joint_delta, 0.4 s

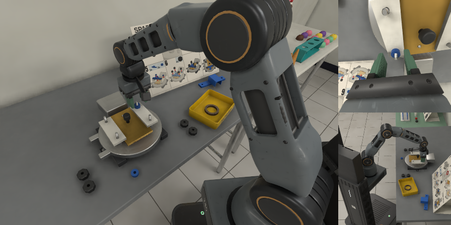R joints 50 30 92 0 58 7, 377 -381 103, 0 -1 -100, 84 55 -1, 44. Torso joints 456. Base. Camera 311 108 529, -8 -70 -71, -100 9 2

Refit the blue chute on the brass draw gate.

R596475498502527426508 B500500500
